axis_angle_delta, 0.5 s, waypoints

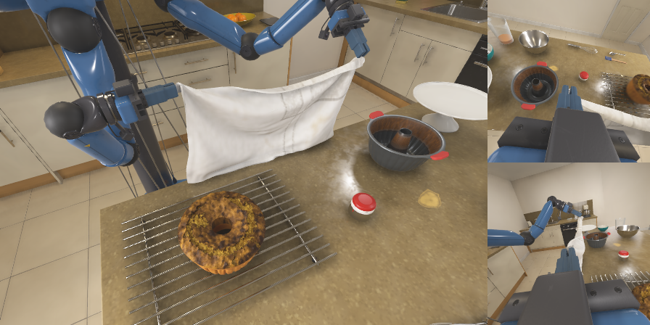R 384 -276 343, 65 76 2, 76 -65 -1, 2. L 792 67 352, 56 -60 -56, -73 -68 0, 4. Camera 745 -711 614, -28 67 -69, 93 36 -4

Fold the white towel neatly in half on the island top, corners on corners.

right position: 4.2 -4.2 -5.1; rotation: -0.54 0.56 -0.63 20.2; gripper: 0.0
left position: 4.1 -4.4 -6.5; rotation: -0.15 -0.11 0.98 1.9; gripper: 0.1
